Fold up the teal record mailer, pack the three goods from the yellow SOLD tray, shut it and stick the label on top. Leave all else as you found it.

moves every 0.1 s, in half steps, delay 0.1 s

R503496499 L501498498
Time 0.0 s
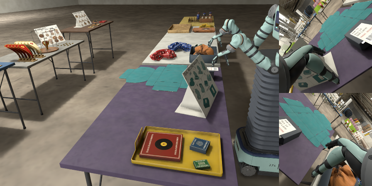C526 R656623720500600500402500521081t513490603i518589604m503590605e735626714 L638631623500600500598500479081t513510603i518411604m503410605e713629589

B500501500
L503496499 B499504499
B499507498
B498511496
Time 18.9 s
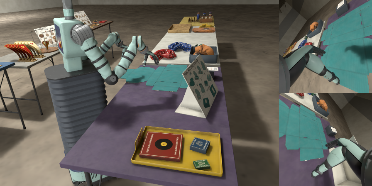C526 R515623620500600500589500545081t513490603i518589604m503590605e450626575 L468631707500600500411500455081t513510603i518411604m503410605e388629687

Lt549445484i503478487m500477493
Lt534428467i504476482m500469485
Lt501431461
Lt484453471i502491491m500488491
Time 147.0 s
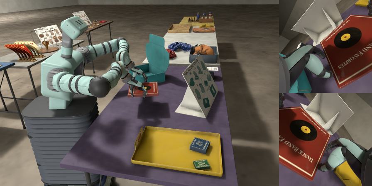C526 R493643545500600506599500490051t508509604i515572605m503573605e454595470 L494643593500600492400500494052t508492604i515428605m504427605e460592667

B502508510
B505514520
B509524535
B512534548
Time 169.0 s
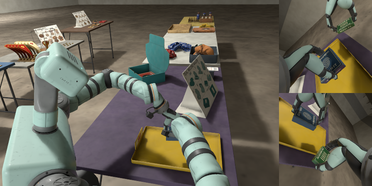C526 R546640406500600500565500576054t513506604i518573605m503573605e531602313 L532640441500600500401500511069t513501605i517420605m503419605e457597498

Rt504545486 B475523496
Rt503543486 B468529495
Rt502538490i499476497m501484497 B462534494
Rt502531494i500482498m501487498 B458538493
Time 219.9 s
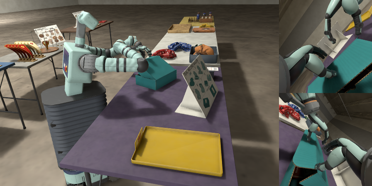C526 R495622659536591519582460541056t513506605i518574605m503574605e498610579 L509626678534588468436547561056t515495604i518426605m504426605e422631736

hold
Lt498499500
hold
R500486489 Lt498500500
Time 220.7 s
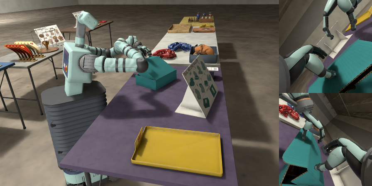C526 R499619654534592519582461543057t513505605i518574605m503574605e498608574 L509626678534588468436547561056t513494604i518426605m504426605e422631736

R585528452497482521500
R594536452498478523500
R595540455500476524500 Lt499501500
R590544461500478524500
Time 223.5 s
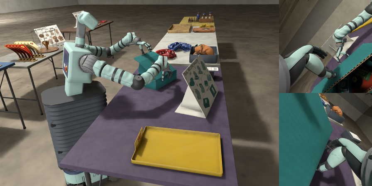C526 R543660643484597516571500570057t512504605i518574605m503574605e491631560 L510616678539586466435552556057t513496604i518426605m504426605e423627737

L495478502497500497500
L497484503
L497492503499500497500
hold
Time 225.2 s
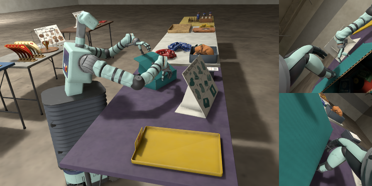C526 R543660643484597516571500570057t513504604i518574605m503574605e491631560 L508619680544581462439558553057t512495605i518426605m504426605e418635737

L496534500494502493500
L500532496496502494500
L506532492497500497500
Rt501500501 L512532488502500501500
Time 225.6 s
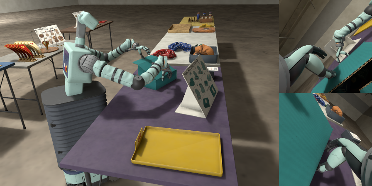C526 R543660643484597516571500570057t513504604i518574605m503574605e491631560 L508625680547578458442563551057t513495605i518426605m504426605e416641735

L516530483506500507500
L521526479511500514500
Rt502500500i500499500 L522522479515500515500t499501500
L515512487510498511500
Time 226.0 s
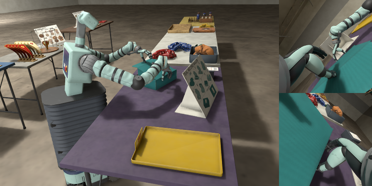C526 R543660643484597516571500570057t512504605i518574605m503574605e491631560 L512633676541583463438556555057t513495605i518426605m504426605e421639731

L504502495505498504500
hold
hold
L499478502t500504500i500497500m500497500
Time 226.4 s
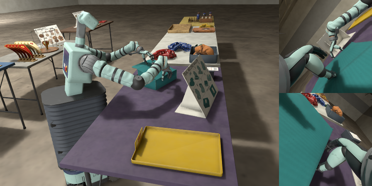C526 R543660643484597516571500570057t513504604i518574605m503574605e491631560 L514635675539586466435551557057t513496605i518426605m504426605e422638731

L502456505497500497500t500511499i500491500m500492500
L505444509t500517497i500487499m500486500
L507438510495500496500t500517496i500490499m500488500
Rt501500500 L510434507494500493500t500510497i500494499
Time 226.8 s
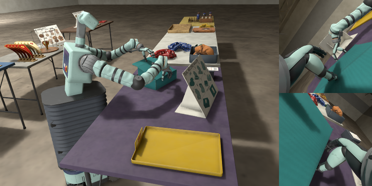C526 R543660643484597516571500570057t513504604i518574605m503574605e491631560 L515626676540585465436553556081t513508603i518415605m503415606e425632732

L513432506493500492500t500501501
L515432505491500490500t500497502
L514436504490500487500
Ri500501500 L501444513489502486500
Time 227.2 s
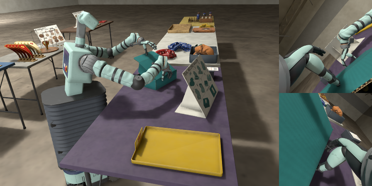C526 R543660643484597516571500570057t513504604i518574605m503574605e491631560 L519613677544581461439559553081t513513602i518411604m503411605e428628731

L481454527487504485500
L456464550485510485500e472528518
L435470567483516484500e458538525
L438480566482514481500
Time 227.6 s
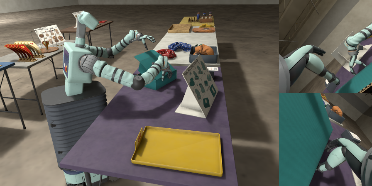C526 R543660643484597516571500570057t513504604i518574605m503574605e491631560 L515603683551571452448570549081t513511603i518411604m503411605e425629734

L451492555479510479500
L469518541475508478500
L480540530473506477500
L485550524473502477500
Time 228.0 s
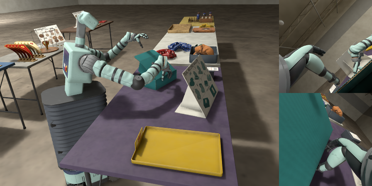C526 R543660643484597516571500570057t513504604i517574605m503574605e491631560 L505601695556554437464584541081t513511603i518411604m503411605e416641735

L488548521476502480500
L492530512486502487500
L497510503
L498502499498500499500
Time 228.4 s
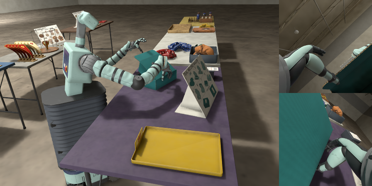C526 R543660643484597516571500570057t513504604i517575605m503574605e491631560 L503610699561535429477594527081t513511603i518411604m503411605e412654726

hold
hold
hold
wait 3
L509514491497498497500
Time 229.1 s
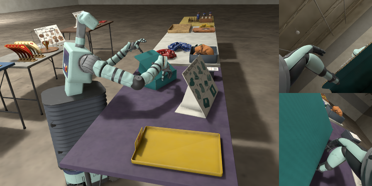C526 R543660643484597516571500570057t513504604i517575605m503574605e491631560 L503611699562534429477594526081t513511603i518411604m503411605e412655726

L522530479494498495500
L530532472492498494500
L534526469493498492500
Rt501500501 L536516464494500493500
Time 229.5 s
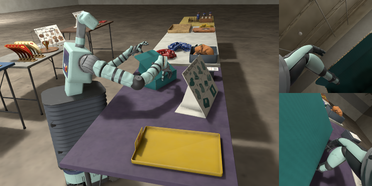C526 R543660643484597516571500570057t513504604i517575605m503574605e491631560 L509617695564528428481596521081t513511603i518411604m503411605e414657719

L539508461495500496500e531488474
L539504463495498496500e529484480
L534504469495498496500
L528504471495500496500
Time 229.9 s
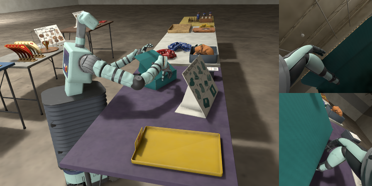C526 R543660643484597516571500570058t513504605i517575605m503574605e491630560 L519619686565522427485598516081t513511603i518411604m503411605e422655710

Rt501501499 L525502474495500496500
L520490480493498492500
L516480483488498488500
L515482485484500486500
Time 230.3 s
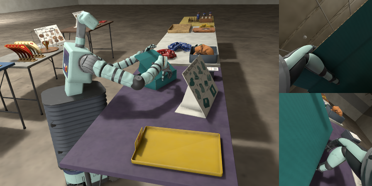C526 R543660643484597516571500570057t513505604i517575605m503574605e491631560 L524618681566515426490599511081t513511603i518411604m503411605e425654705

Rt501500500 L517492481484500486500
Ri501500500 L517510481
Rt502500500 L514522484
L510528487
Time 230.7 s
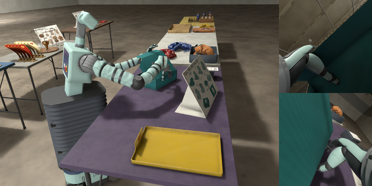C526 R543660643484597516571500570057t512505604i517574605m503574605e491631560 L528618678567505426497600504081t513511603i518411604m503411605e430651699

Ri501500500 L511528485
Rt503500500 L514526484e515482500
L514526482501500503500e515478505
L514526484503500503500e517476501
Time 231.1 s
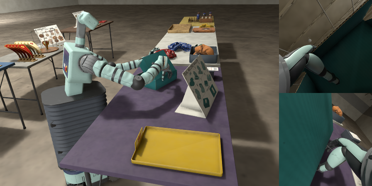C526 R543660642484597516571500570057t512504604i517574605m503574605e491631560 L532626675567505426496600504081t513511603i518411604m503411605e432648697

L510520487504500502500e517476497
L500506496503500503500
Rt503500501i502499500 L489490504503500503500i499507503
L481478513505500504500i499508503
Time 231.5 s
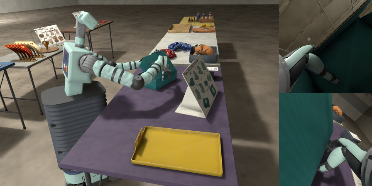C526 R543660642484597516571500570057t512504604i517574605m503574605e491631560 L532627674566508426495600506081t513511603i518408603m503411605e432648698

L472470523505500504500i500507502
L465470528505500504500i500502501
Rt503500500 L461472533508500506500i500498500
L458478536511500509500
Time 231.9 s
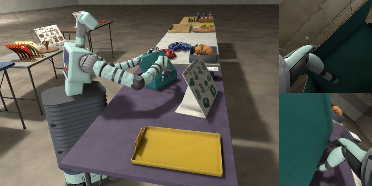C526 R543660642484597516571500570057t513504605i518574605m503574605e491631560 L527622679566514426491599510081t513511603i518413605m503411605e428652702

L452484538512500512500
Rt501501500 L447488544516502514500
L443490549519502515500i500498499
L444492547519500515500
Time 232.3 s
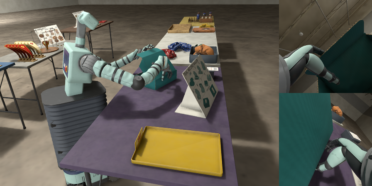C526 R543660643484597516571500570057t514504605i519574605m503574605e491631560 L515620689564531430479595523081t513511603i517413605m503411605e417655719

Rt500501500 L452496540516500514500
Ri500501501 L470496524509502509500
L487496510
hold
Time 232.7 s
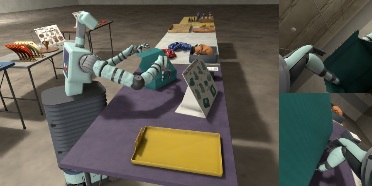C526 R543660643484597516571500570057t514504605i518574606m503574605e491631560 L509620695561541432473591531081t513511603i517414605m503411605e412653727

hold
Rt500501499i500500499
Rt499500500
Ri499500499 L498492499501500503500t500492501i500501500m500503500
L495470496509498509500t500487501i500506500m500508500
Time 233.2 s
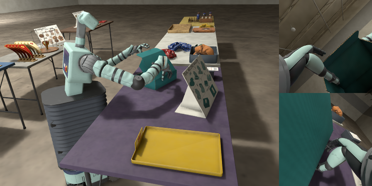C526 R543660643484597516571500570057t513505604i518574605m503574605e491631560 L509620695561541432473591531081t513511603i517415605m503411605e412653727

Ri500501500 L492446494519498517500t500491501i500509500m500512500
L491434490523498521500t500494500m500512500
L492434483525496522500t500494501i500498500m500501500
L501438468525494522500t501478499i500507501m500504500
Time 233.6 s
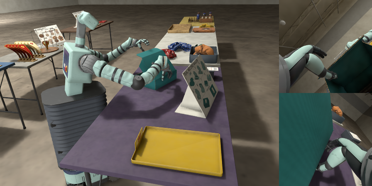C526 R543660643484597516571500570057t513504605i517575605m503574605e491631560 L508608692554561442458579544062t513498605i517423606m504423605e414637740

Ri500499500 L511446450521492521500t500498500i500502499
L517464442518492519500i500500499m500503500
L519484443517492516500i500499499
L517506448514494513500
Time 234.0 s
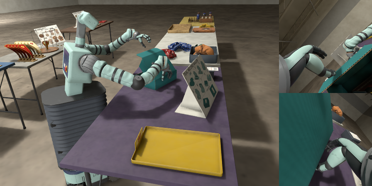C526 R543660643484597516571500570057t513504605i517574605m503574605e491631560 L512602681547576455445565552057t513494605i517425605m504426605e422619741

L512520457509494509500
L503526477506496505500
L495530498503500503500
L490534509
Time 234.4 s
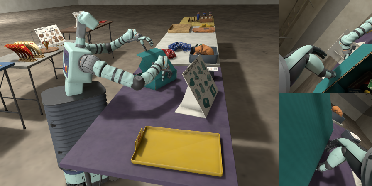C526 R543660643484597516571500570057t513504605i517574605m503574605e491631560 L513608676544581460440559554057t513496605i517426605m504426605e424619739

L486534511500500500500
L484532512
L481530513499500497500
L484530512497500497500
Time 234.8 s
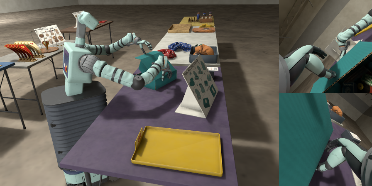C526 R543660643484597516571500570057t513504605i517574605m503574605e491631560 L511615679544581460440559554057t513495605i517426605m504426605e421623741

L487532510497500497500
L491532505495500496500
L496534500495500496500
L499536497497500497500
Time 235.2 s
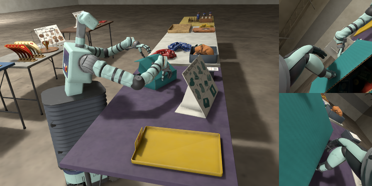C526 R543660643484597516571500570057t513504605i517574605m503574605e491631560 L509622680547578458442563552057t513496604i517426605m504426605e416630742

L502536496
L508532493501500503500
L514532484506500507500
Ri500501500 L521528477512500512500t499498500
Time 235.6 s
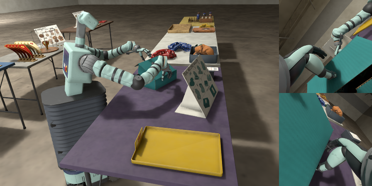C526 R543660643484597516571500570057t513504605i517574605m503574605e491631560 L510630679546578458441562552059t513498604i517426605m504426605e415635740

L524522476515500515500
Ri501501500 L516512483512500512500t500495500
L506504492
Lt500494501
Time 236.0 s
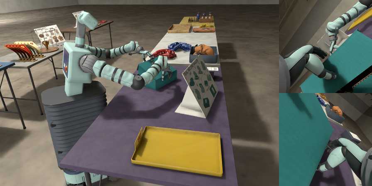C526 R543660643484597516571500570057t512505605i517574605m503574605e491631560 L514635676538586466436551558061t513499604i517426605m504426605e421631736

Rt501500500 Lt500493501
Lt500492501
hold
Lt500492500
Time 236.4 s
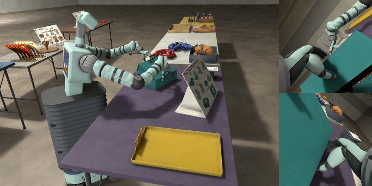C526 R543660643484597516571500570057t512505605i517574605m503574605e491631560 L514635676538586466436551558060t513498604i517426605m504426605e422631736

Rt502500500i502500501 Lt500491500
L502498495500500500500
Rt502499499 L510498487503502503500t500492500
L515498481506504507500
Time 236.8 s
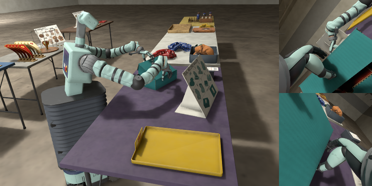C526 R543660643485598516571500570057t512505605i518574606m503574605e491631560 L514635675537587467436550558058t513496604i517426605m504426605e422631736

L517496481507504508500
Ri501500499 L513502486507502508500
L502514495509500509500
Rt501500501 L495522502507500508500
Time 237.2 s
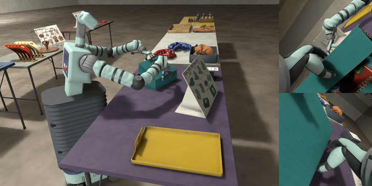C526 R543660643485597516571500570057t513504604i518574605m503574605e491631560 L517637672530591472433541563056t513495604i517426605m504426605e428626733

L491526505505500504500
L490526507501500503500
L490528507t500495501
L490526507t500495501i501501500
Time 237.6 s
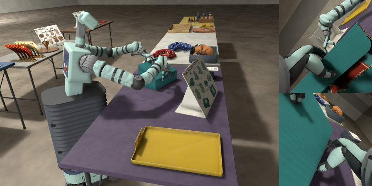C526 R543660643484597516571500570057t513504605i518574605m503574605e491631560 L516642674527593474433538563058t512495604i517425605m504424605e427627733

L488526508502500501500m500502500
Ri501499501 L484520511t500496500i501502500m500501500
L474508519503500503500t501492500i500506501m500504500
L473500521505500504500t501493500
